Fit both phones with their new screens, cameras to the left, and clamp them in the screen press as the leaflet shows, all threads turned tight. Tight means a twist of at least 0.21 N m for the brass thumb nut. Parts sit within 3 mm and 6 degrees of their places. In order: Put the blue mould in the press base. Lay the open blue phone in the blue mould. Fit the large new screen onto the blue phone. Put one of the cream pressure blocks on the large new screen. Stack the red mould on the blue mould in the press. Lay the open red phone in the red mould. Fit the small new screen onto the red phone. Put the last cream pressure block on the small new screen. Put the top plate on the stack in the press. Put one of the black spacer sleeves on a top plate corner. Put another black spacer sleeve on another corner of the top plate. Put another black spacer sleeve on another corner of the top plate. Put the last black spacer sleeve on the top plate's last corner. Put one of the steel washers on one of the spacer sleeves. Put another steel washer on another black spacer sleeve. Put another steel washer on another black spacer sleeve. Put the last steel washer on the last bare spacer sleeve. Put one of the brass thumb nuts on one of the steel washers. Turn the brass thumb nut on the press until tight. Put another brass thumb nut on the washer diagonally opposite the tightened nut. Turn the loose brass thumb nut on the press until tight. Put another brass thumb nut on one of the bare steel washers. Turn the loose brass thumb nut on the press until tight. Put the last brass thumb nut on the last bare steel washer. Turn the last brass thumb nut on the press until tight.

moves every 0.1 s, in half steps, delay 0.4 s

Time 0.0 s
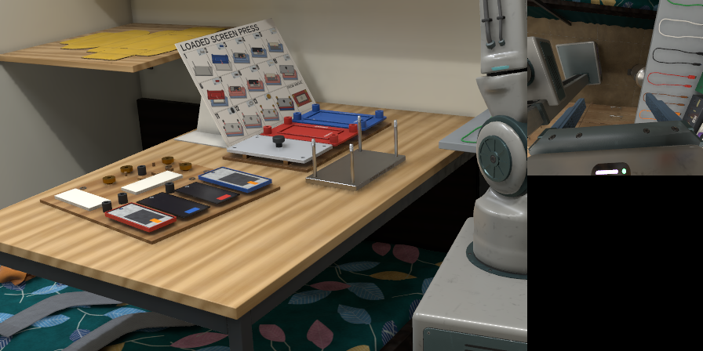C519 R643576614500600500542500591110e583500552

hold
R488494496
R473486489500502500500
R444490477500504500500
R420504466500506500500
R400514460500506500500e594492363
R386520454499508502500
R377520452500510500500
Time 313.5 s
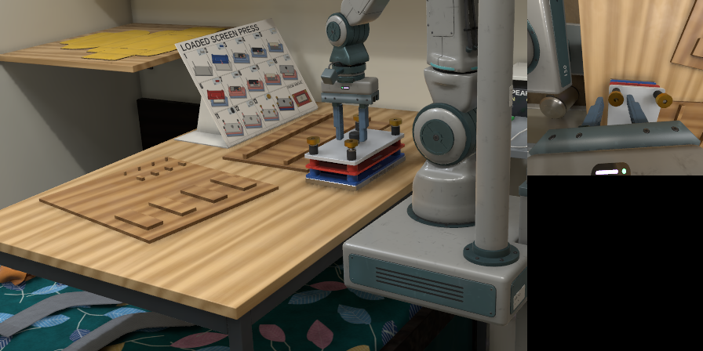C519 R537627666500600500407500537042e577511613

hold
R500500500
hold
hold
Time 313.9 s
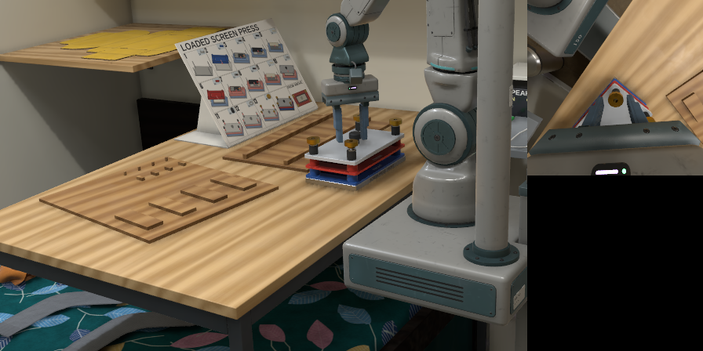C519 R537627666500600500402500482042e577511613

hold
R499506502
R499512502502500501500
R499514502
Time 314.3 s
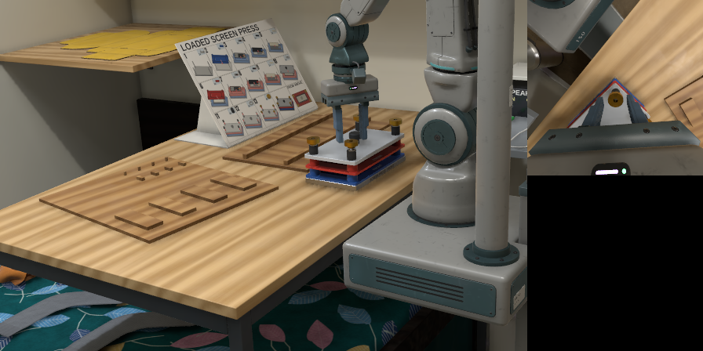C519 R537627666500600500403500478042e577511613

R500512500
R500508500
hold
hold
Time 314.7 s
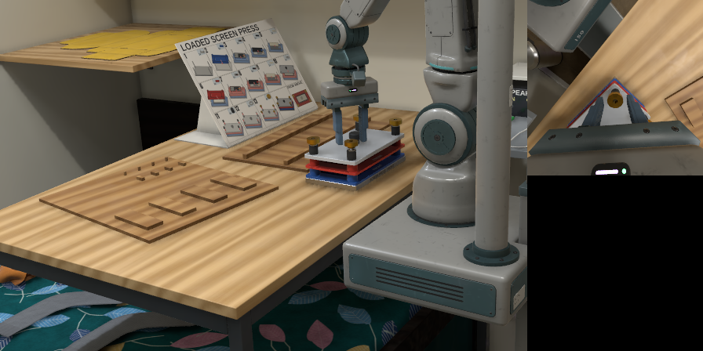C519 R536629667500600501403500478042e576511614

R500500500500500500460
R500500500500500500460
R500500500500500500460
hold
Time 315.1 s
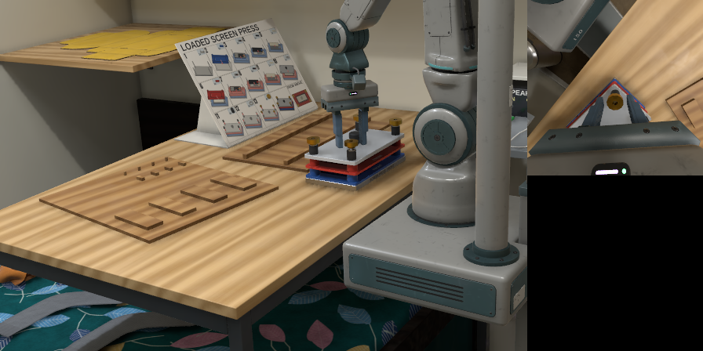C519 R536630667500600501403500478042e575511615

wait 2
R500500500500544500500
R500500500500588500500
R500500500500610500500
R500500500500612500500
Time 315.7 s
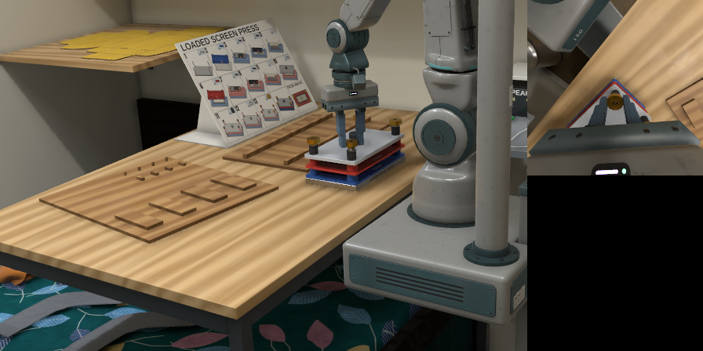C519 R536630667500600501403500478028e575511615

R500500500500612500500
R502500501500612500500
R502500501500612500500
R502500501500612500500
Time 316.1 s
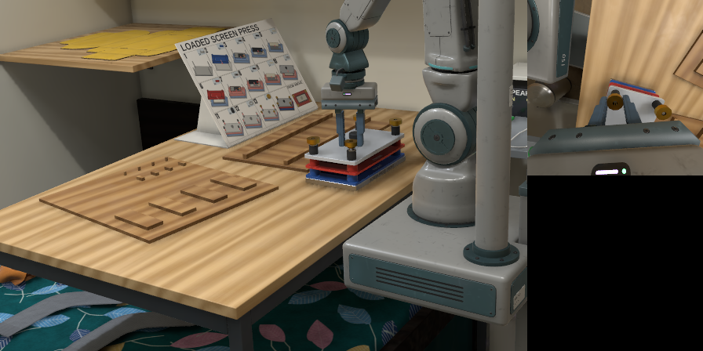C519 R536630667500600501407500537028e575511615

R500500500500612500500
R500500500500612500500
R502500501500612500500
R502500501501612498500
